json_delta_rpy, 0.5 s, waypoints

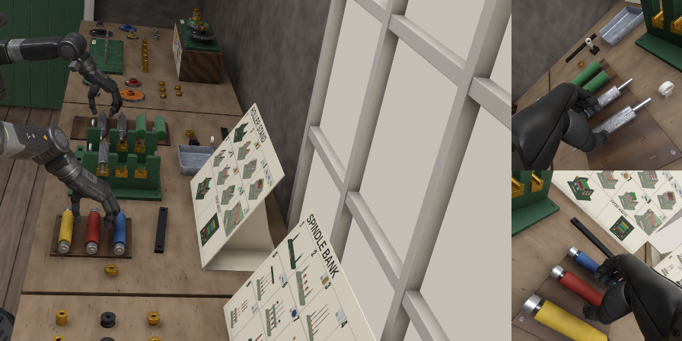R 476 -90 54, 0 0 -100, 95 30 0, 50, tips 15 15 125, 21 79 126, 4 80 126, -12 80 122, -28 82 109. L 322 503 69, -1 -1 -100, -98 -21 1, 36, tips 15 -21 124, 21 -71 125, 4 -72 126, -13 -72 121, -27 -74 110. Base. Camera 856 -1422 918, -1 90 -45, 98 9 15

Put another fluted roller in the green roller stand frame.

{"right": {"position": {"x": 0.1, "y": 0.0, "z": -0.1}, "thumb": {"thumb_x": 0.3, "thumb_y": -0.3, "thumb_z": 0.0}, "index": {"index_x": 0.5, "index_y": 0.5, "index_z": 0.0}, "ring": {"ring_x": 0.0, "ring_y": 0.4, "ring_z": 0.0}, "little": {"little_x": 0.1, "little_y": 0.1, "little_z": 0.0}}, "left": {"position": {"x": -0.8, "y": 2.7, "z": -14.6}, "rotation": {"roll": 0.3, "pitch": -0.2, "yaw": 0.0}, "thumb": {"thumb_x": 0.0, "thumb_y": 0.3, "thumb_z": 0.4}, "index": {"index_x": 0.0, "index_y": -0.5, "index_z": 0.0}, "middle": {"middle_x": 0.0, "middle_y": -0.1, "middle_z": 0.0}}, "base": {"forward": 0.1, "left": 0.0, "turn_left": 0.0}}
